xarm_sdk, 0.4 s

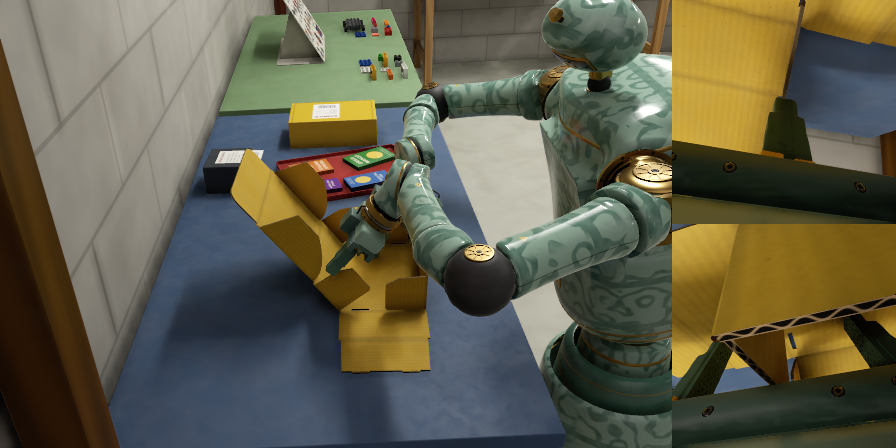R 521 -125 18, 41 0 -91, 0 100 0, 109. L 595 116 101, 63 -1 -78, 2 100 0, 0. Base. Camera 523 1128 768, 5 -87 -50, -100 -4 -5
right.set_servo_cartesian([520.7, -124.5, 17.6, 180.0, 24.0, 179.8])
right.set_gripper_position(845)
left.set_servo_cartesian([594.8, 116.0, 101.2, 179.9, 38.9, 178.8])
left.set_gripper_position(0)
base.move(0.0, 0.0, 0.0)

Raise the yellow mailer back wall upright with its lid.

right.set_servo_cartesian([522.4, -127.5, 1.1, 181.2, 24.3, 179.1])
right.set_gripper_position(850)
left.set_servo_cartesian([566.0, 115.0, 91.6, 179.7, 48.1, 178.6])
left.set_gripper_position(3)
